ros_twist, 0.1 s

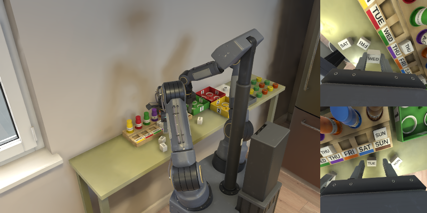R 442 -282 88, 0 0 -100, -34 -94 0, 51. L 439 -101 76, -1 0 -100, 68 -73 -1, 35. Camera -459 908 1053, 58 -62 -53, -74 -67 -2

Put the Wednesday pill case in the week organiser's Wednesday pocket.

right_twist: {linear: {x: -0.060, y: 0.042, z: -0.098}, angular: {x: -0.01, y: 0.00, z: -0.29}}
right_gripper: {position: 0.051}
left_twist: {linear: {x: 0.142, y: -0.002, z: 0.012}, angular: {x: 0.01, y: 0.00, z: -1.49}}
left_gripper: {position: 0.031}
